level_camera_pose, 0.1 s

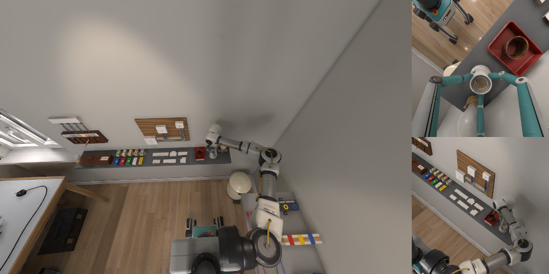R 60 1009 575, 0 100 0, -25 0 97, 39, tips 0 -25 199, 24 14 199, -22 13 199. Base. Camera 1060, 0 81 59, 100 0 0
R515752394500600500475500597039t500500500i500500500m500500500 B500500500

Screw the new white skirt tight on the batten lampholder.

R515752394500600500535500594024t500525492i467480487m533481486
